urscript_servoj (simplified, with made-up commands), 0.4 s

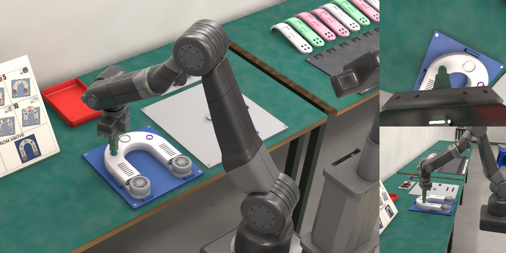R joints -25 37 85 0 57 -5, 540 150 62, 0 0 -100, 50 -86 0, 0. Torso joints 354. Base. Camera -643 893 1259, 59 -51 -62, -62 -78 6
servoj([-0.4336, 0.6481, 1.4892, -0.0013, 1.0015, -0.0948])
rq_move(255)
set_torso([0.354])
set_base([0.000, 0.000, 0.0000])

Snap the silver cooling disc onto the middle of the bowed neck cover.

servoj([-0.3778, 0.6131, 1.4981, -0.0017, 1.0304, -0.1069])
rq_move(162)
set_base([0.000, 0.000, 0.0001])
